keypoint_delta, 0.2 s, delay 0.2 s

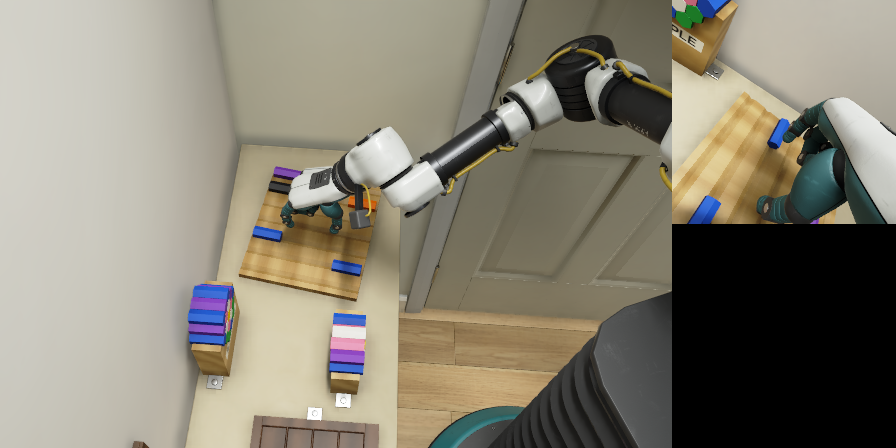R -22 938 586, 0 100 -1, -99 0 14, 41, tips 15 8 125, 15 85 125, 6 44 74, -10 40 66, -22 39 59. Camera 1040, 2 85 53, 100 -2 0

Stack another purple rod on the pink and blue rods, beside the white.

R469523596504499503496499510t500500500i500500500m500500499r500500500l500500500
